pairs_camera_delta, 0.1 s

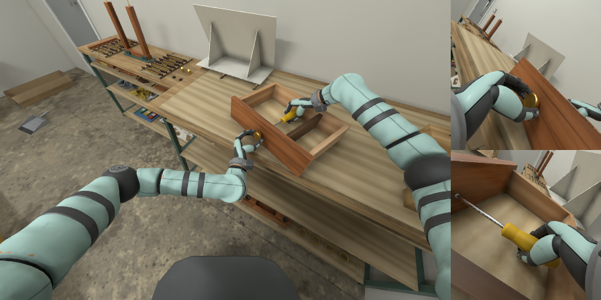R 252 -118 621, -18 69 70, -56 -66 50, 0, tips 12 34 103, 17 44 104, 4 41 103. L 107 -46 540, 81 -47 35, 58 66 -48, 25, tips 12 -19 104, 20 -57 105, 5 -56 105. Base. Head 0 42. Camera 464, 0 -60 -80

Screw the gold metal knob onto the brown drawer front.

R: position x=-1 y=+0 z=+0 rotation rx=+0.1 ry=+0.1 rz=-0.1 thumb thumb_x=+4 thumb_y=+12 thumb_z=-4 index index_x=+0 index_y=-10 index_z=-4 middle middle_x=+0 middle_y=-1 middle_z=+0 | L: position x=+0 y=-2 z=+0 rotation rx=+20.4 ry=-12.0 rz=+9.1 grip=-15 thumb thumb_x=+2 thumb_y=-14 thumb_z=-4 index index_x=+0 index_y=+7 index_z=-1 middle middle_x=+0 middle_y=+4 middle_z=-2 | base forward=+0 left=+0 turn_left=+0.0
